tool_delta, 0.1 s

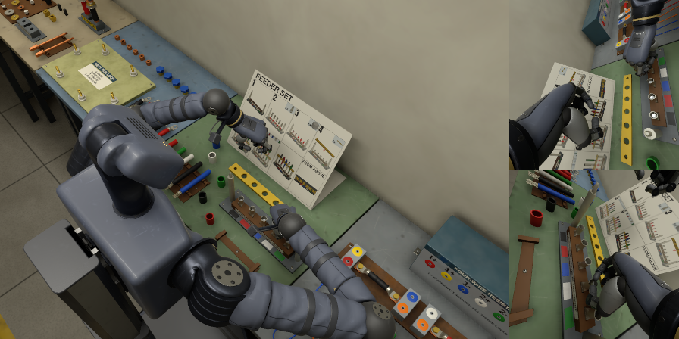R 69 1160 641, 0 100 0, -15 0 99, 3, tips 18 33 106, 18 58 108, 7 44 68, -10 41 60, -21 40 54. L 0 1010 829, 2 99 12, -98 0 20, 9, tips 17 -30 106, 18 -64 108, 6 -43 74, -10 -40 66, -22 -39 59. Base. Camera 2027, 0 80 60, 100 0 0

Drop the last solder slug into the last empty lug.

R500500500500500500505t500497501i499505500m500500501r500500501l500500501 L500500500500500500501t500500500i500500499m499500500r500500500l500500500 B500500500
